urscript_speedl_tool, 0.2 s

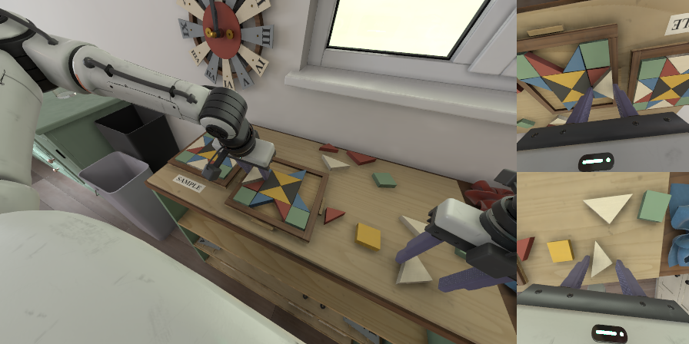R 329 384 97, 0 100 0, 74 0 -67, 63. L -4 366 351, 19 90 38, -90 0 44, 48. Base. Head 27 46. Camera 424, 0 72 69, 100 0 0

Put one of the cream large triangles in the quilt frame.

speedl(in_tool([0.000, 0.001, 0.016, 0.00, 0.00, 0.00]), a=5) # right
rq_move(130) # right
speedl(in_tool([0.007, -0.007, 0.015, 0.00, 0.00, 0.00]), a=5) # left
rq_move(169) # left
set_base([0.000, 0.000, 0.00])
set_head([0.00, 0.00])
